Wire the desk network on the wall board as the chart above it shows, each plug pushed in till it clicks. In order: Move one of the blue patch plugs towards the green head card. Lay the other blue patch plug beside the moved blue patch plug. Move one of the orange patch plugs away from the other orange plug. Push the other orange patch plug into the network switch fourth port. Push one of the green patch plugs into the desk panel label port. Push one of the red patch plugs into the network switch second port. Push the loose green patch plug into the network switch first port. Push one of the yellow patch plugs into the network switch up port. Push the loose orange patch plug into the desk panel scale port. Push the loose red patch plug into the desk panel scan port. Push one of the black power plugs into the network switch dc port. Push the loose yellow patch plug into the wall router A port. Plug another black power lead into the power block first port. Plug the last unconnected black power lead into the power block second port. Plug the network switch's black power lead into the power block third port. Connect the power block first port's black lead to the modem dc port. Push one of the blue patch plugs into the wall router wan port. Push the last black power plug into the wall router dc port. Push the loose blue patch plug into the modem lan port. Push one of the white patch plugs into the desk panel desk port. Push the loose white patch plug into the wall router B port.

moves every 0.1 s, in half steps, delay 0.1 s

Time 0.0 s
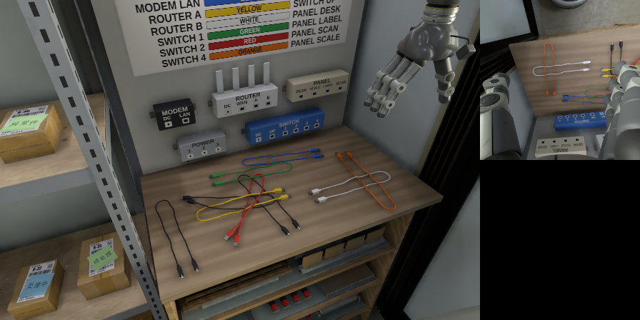C536 R601581417500600500402500482152t500408676i530590678m500590678r470590678e609517319

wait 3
R500502500e500488500
Re500480500
Re501476498
Re501474498
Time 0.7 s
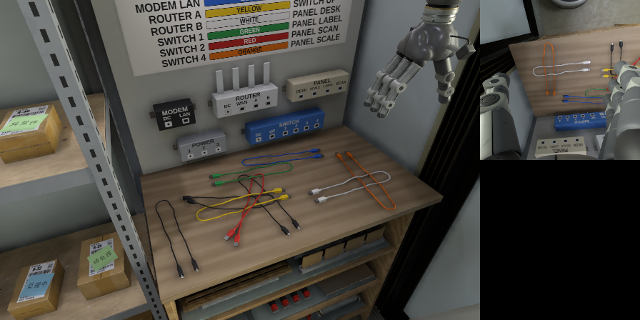C536 R601581417500600500402500482152t500408676i530590678m500590678r470590678e609515319

Re500470500
Re500468500
Re500464500
Re500462500
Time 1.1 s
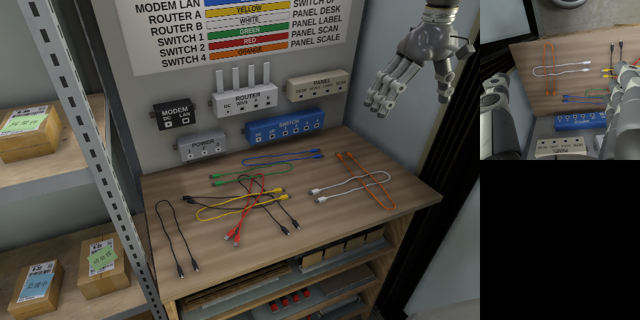C536 R601581417500600500402500482152t500408676i530590678m500590678r470590678e609508319

Re499462502
Re501462503
Re501462504
Re501462504
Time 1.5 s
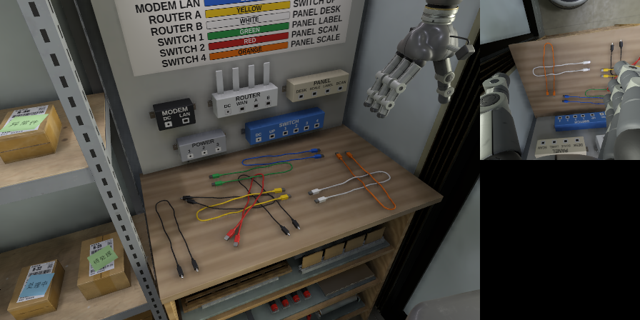C536 R601581417500600500402500482152t500408676i530590678m500590678r470590678e609500320

Re501462504
Re500462506
Re500462506
Re500462506
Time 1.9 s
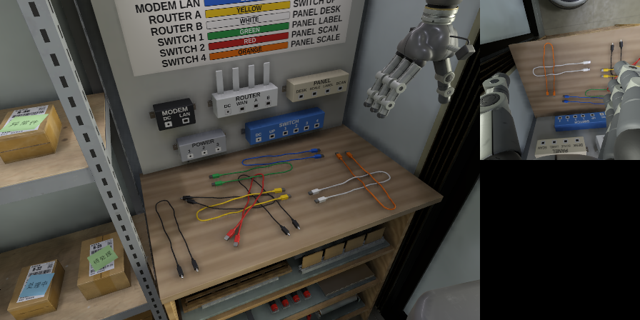C536 R601581417500600500402500482152t500408676i530590678m500590678r470590678e609491321

Re500462508
Re500466508
Re500474506
R500498500e501480504
